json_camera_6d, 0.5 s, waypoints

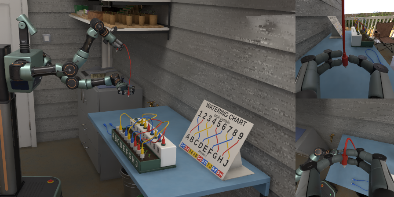R -180 -323 2362, 55 53 65, 64 23 -73, 6, tips 0 -13 128, 12 10 130, -12 11 130. L -127 -37 2482, 46 43 -77, -89 19 -42, 12, tips 0 16 130, 12 -13 131, -12 -13 131. Base. Camera 842, 2 -96 -28
{"right": {"position": [-0.180, -0.323, 2.362], "rotation": [0.539, -0.815, 0.212, 0.641, 0.234, -0.731], "gripper": 0.006, "thumb": [0.000, -0.013, 0.128], "index": [0.012, 0.010, 0.130], "middle": [-0.012, 0.011, 0.130]}, "left": {"position": [-0.127, -0.037, 2.482], "rotation": [0.035, -0.880, -0.474, -0.886, 0.193, -0.422], "gripper": 0.012, "thumb": [0.000, 0.016, 0.130], "index": [0.012, -0.013, 0.131], "middle": [-0.012, -0.013, 0.131]}, "base": [0.000, 0.000, 0.000]}

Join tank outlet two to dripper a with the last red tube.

{"right": {"position": [-0.163, -0.294, 2.378], "rotation": [0.443, -0.877, 0.187, 0.709, 0.214, -0.672], "gripper": 0.000, "thumb": [0.000, 0.000, 0.121], "index": [0.012, 0.001, 0.125], "middle": [-0.012, -0.001, 0.124]}, "left": {"position": [-0.107, -0.071, 2.496], "rotation": [0.084, -0.853, -0.515, -0.833, 0.224, -0.506], "gripper": 0.000, "thumb": [0.000, 0.005, 0.124], "index": [0.012, -0.002, 0.126], "middle": [-0.012, -0.002, 0.126]}, "base": [0.000, 0.000, 0.000]}
